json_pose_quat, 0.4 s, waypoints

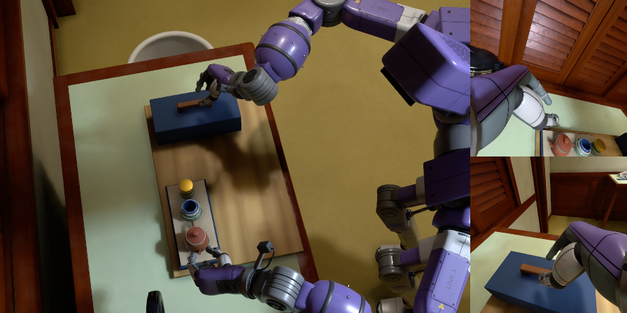R 673 -132 935, 56 16 -81, 28 -96 1, 15, tips 15 25 124, 15 68 125, 7 43 74, -10 40 66. L 619 324 1013, 39 -72 -58, -88 -48 0, 10, tips 15 -29 125, 15 -65 125, 6 -43 74, -10 -40 66. Base. Camera 482 869 2438, 5 -48 -87, -100 -8 -2
{"right": {"position": [0.673, -0.132, 0.935], "rotation": [0.040, -0.942, -0.135, -0.304], "gripper": 0.015, "thumb": [0.015, 0.025, 0.124], "index": [0.015, 0.068, 0.125], "middle": [0.007, 0.043, 0.074], "ring": [-0.010, 0.040, 0.066]}, "left": {"position": [0.619, 0.324, 1.013], "rotation": [0.237, 0.763, -0.453, 0.396], "gripper": 0.010, "thumb": [0.015, -0.029, 0.125], "index": [0.015, -0.065, 0.125], "middle": [0.006, -0.043, 0.074], "ring": [-0.010, -0.040, 0.066]}, "base": [0.000, 0.000, 0.000]}

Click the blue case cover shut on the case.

{"right": {"position": [0.688, -0.128, 0.908], "rotation": [0.040, -0.942, -0.135, -0.305], "gripper": 0.010, "thumb": [0.015, 0.029, 0.124], "index": [0.015, 0.064, 0.125], "middle": [0.006, 0.043, 0.075], "ring": [-0.010, 0.040, 0.067]}, "left": {"position": [0.619, 0.325, 1.013], "gripper": 0.009, "thumb": [0.016, -0.030, 0.125], "ring": [-0.010, -0.040, 0.065]}}
